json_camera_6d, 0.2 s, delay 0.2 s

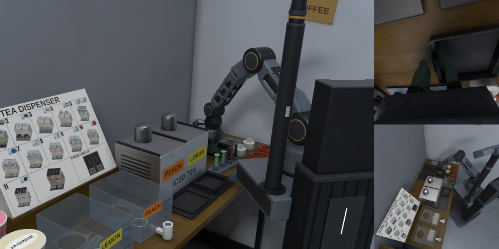R 108 111 1829, -6 94 33, 53 -25 81, 28. Base. Camera 733, 6 -94 -33
{"arm": {"position": [0.108, 0.111, 1.829], "rotation": [-0.846, -0.227, 0.482, 0.529, -0.251, 0.811], "gripper": 0.028}, "base": [0.000, 0.000, 0.000]}

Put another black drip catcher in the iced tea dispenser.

{"arm": {"position": [0.108, 0.122, 1.833], "rotation": [-0.846, -0.228, 0.482, 0.529, -0.251, 0.810], "gripper": 0.028}, "base": [0.000, 0.000, 0.000]}
